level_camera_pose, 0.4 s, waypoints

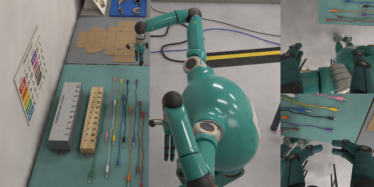R -1 1288 1636, -3 100 -4, -17 3 98, 20, tips 0 -19 130, 12 18 130, -12 18 130. L 118 1100 881, 0 100 1, 4 -1 100, 126, tips 0 75 145, 12 -74 147, -12 -74 147. Base. Camera 1449, 0 69 73, 100 0 0
R500822659497600496483503598020t500500500i500500500m500500500 L529775470500600501504499600126t500500500i500500500m500500500 B500500500

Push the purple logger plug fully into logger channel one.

R499829659498600497439501579022 L529775470500600500504500600126 B501500500
